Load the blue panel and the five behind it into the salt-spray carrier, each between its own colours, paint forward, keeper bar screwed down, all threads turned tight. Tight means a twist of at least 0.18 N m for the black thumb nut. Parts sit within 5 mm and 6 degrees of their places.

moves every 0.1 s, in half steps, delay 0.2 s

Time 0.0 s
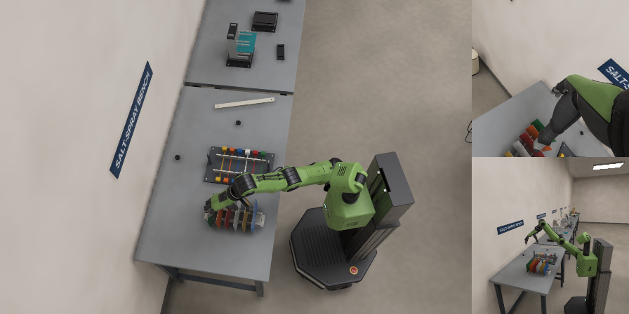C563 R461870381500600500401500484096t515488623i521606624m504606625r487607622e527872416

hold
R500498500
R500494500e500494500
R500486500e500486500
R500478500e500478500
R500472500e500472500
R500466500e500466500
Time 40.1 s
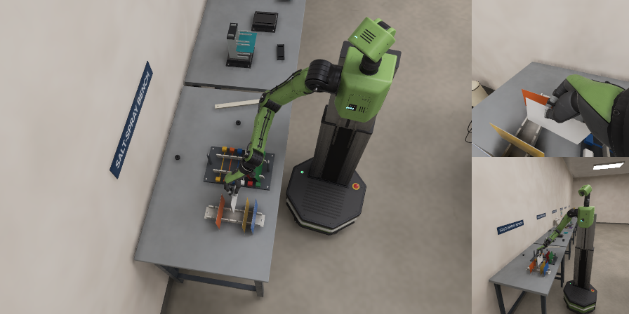C563 R466928428500585447400504507000t515542624i521554625m504554625r487552622e510875523

R509498600499496494500
R508500594503496490500
R505504588504498485500t501511496m500499500r501497499
R504508580508498483500
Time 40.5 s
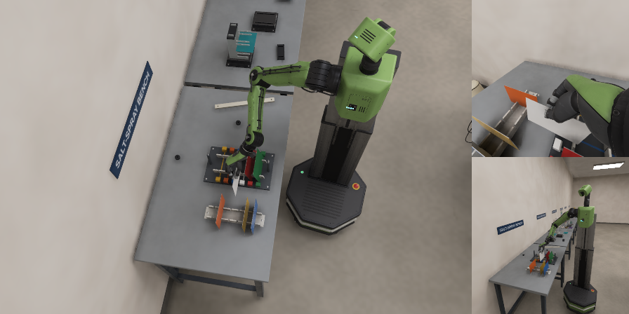C563 R468927449504585447400508505000t515542624i521554625m504554625r487552622e499853540

R502512574510498481500
R501516568512498480500
R501516554510500483500
R501514540508500487500
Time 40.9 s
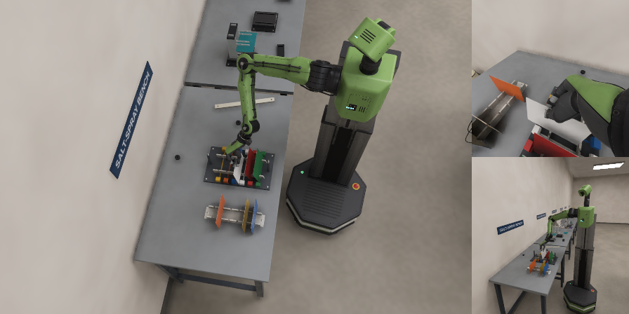C563 R468929464516586452402520504000t515542624i521554625m504554625r488551622e487831538

R501508522505500493500
R499502510
hold
hold
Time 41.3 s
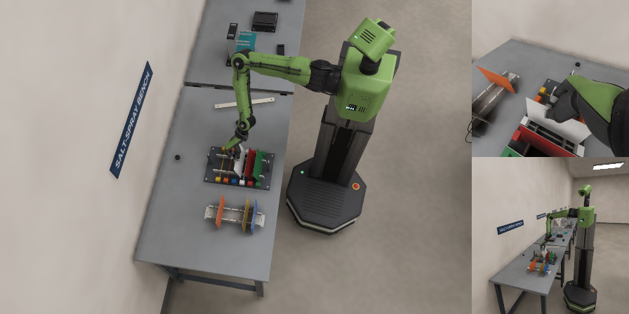C563 R469931470521587455404526505000t515542624i521554625m504554625r488551622e484826535

R503506504500500502500
R505512505499500504500
R507514505497500504500
R506514503
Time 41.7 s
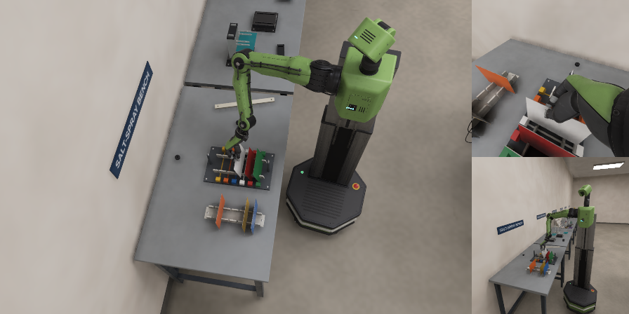C563 R469933471520587455403525505000t515542624i521554625m504554625r488551622e486828538

R506516501496500503500
R506518499496500501500
R508524501496500501500
R510528501496500503500
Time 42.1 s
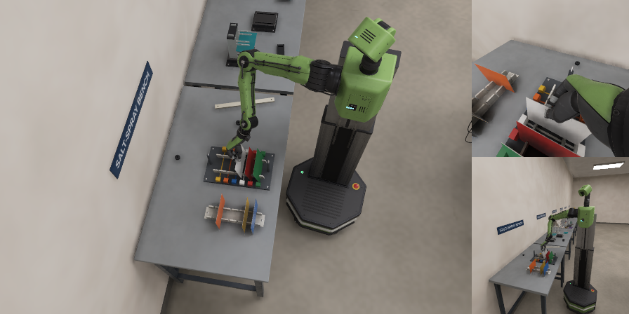C563 R470936471519586453403524504000t515542624i521554625m504554625r488551622e492836543

R510528499
R508522497498500502500
hold
hold
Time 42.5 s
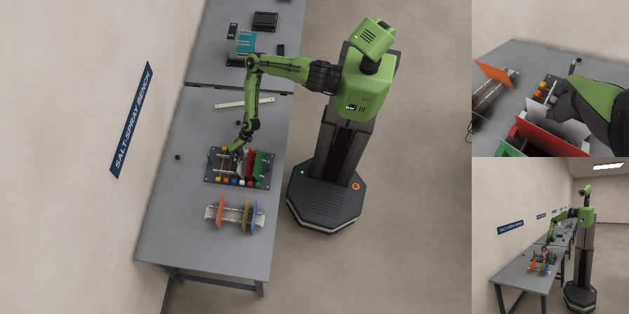C563 R472941471518585451403522504000t515542624i521555625m504554625r488551622e500846547

hold
R500500500
Rt501508498i500494498r500498499
Rt500503499i500498499r500499500
Rt500499500i500501500m500501500r500501500
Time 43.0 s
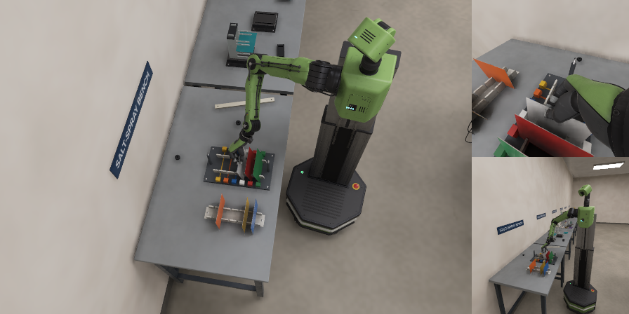C563 R472942471517585451403522504000t515541625i521555626m504554625r488551622e500847547

R500498498t500498500i500502500m500503500r500503500
R500494500t500497500i500503500m500504500r500504500
R498486500502500500500t500496500i500504500m500505500r500505500
R496480501t500493500i500506500m500505501r500508500
R492470501504500499500r500507500
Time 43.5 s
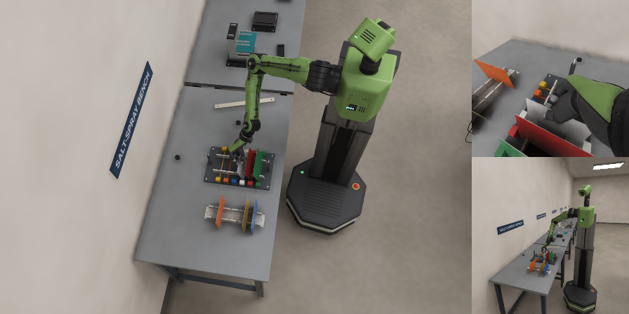C563 R472941471517586451403522504005t515538625i521558626m504558625r488555622e499845547

R490464501508500499500i500502500m500502500
R488464502508504503500i500499500
R486468504509512505500i500499500
R487474506505522509500
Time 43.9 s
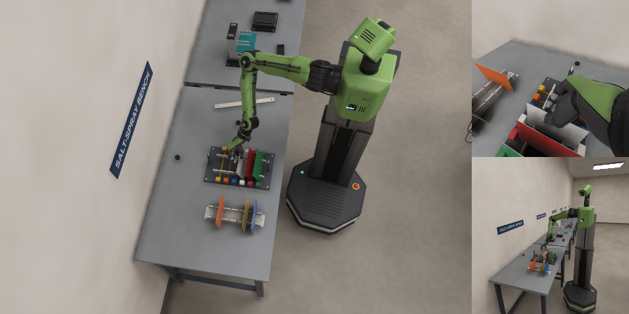C563 R469934471517588455402521506014t515533625i521562626m504561625r488562622e490833541

R485478508502530514500
R485482512500532514500
R485486512500532514500
R483488510500532514500
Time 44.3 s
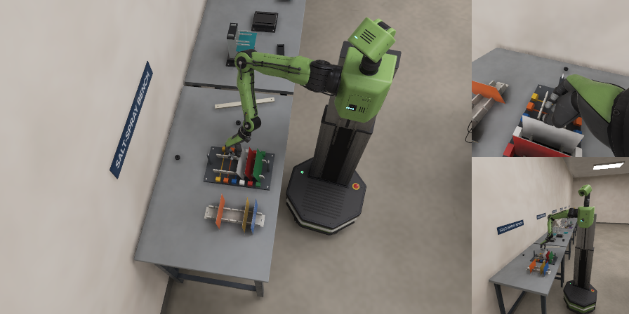C563 R466929473501589455404513525014t515532625i521561626m504561625r488562622e488832540

R485488508500534514500
R483486508500534512500
R485488508500534512500
R485488506501532510500
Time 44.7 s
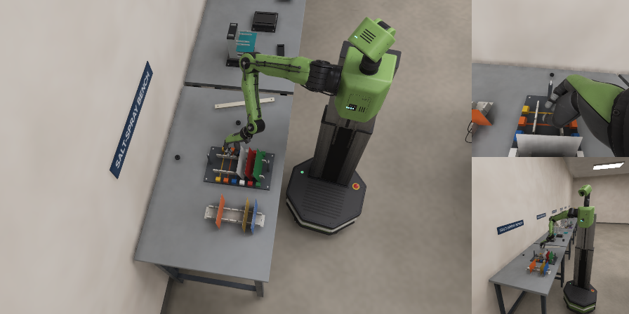C563 R462927475482589457412505547014t515532625i521561626m504561625r488562622e494841543

R487488506501528510500
R489490506501522506500
R492494503501514504500
R496496501500508502500
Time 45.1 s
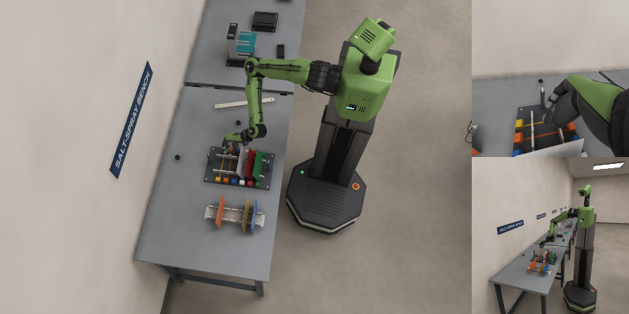C563 R458925477468587463423499564014t515532625i521561626m504561625r488562622e498849542

R498498502
hold
hold
B500500501
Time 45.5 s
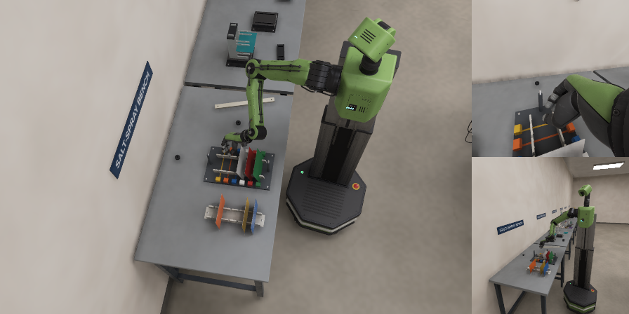C563 R458924477466587464425498567014t515532625i521561626m504561625r488562622e498850542

R500500500 B500500508
B500500521
B500500537
R501500496 B500500551
B500500562
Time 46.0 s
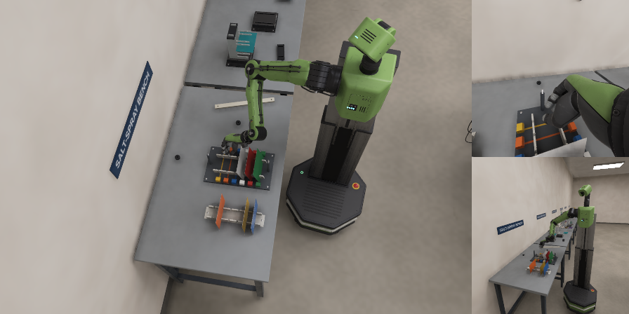C563 R459924472467587463423498564014t515532625i521561626m504561625r488562622e496850536

R501498496 B500500570
B500500574
B500500576
B500500574
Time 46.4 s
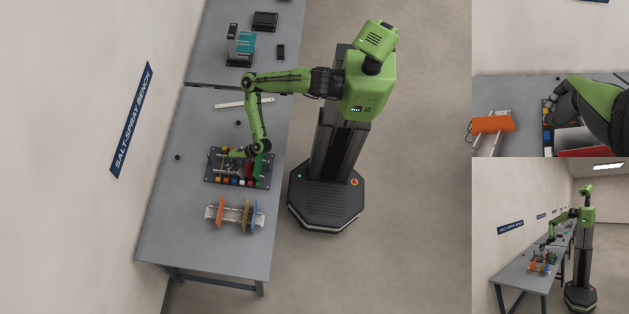C563 R467924445475587458413498549014t515532625i521561626m504561625r488562622e492850514

B500500569
B500500560
B500500549
R500500502 B500500535
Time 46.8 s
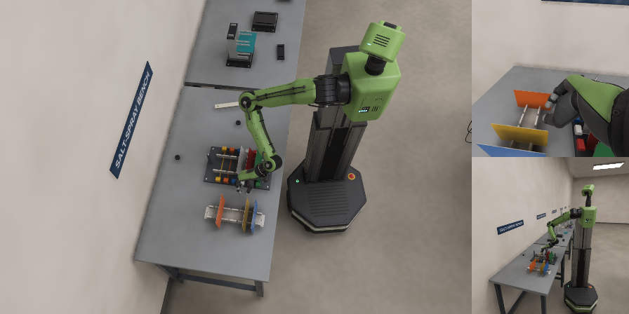C563 R481924418484587453404498529014t515532625i521561626m504561625r488562622e491850492

B500500520
R498500502
R497500504
hold
